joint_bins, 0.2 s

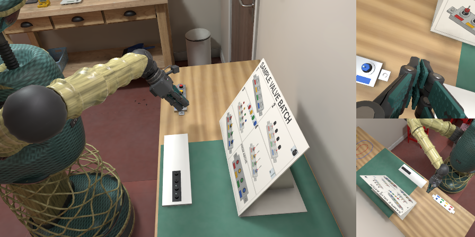R joints 128 28 68 124 84 66 86, 646 43 93, 52 10 -85, 19 -98 1, 2. Torso joints 420. Base. Camera 839 -838 766, -18 75 -64, 98 15 -10

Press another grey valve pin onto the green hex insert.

126 109 133 119 129 127 136 0 128 128 128 128
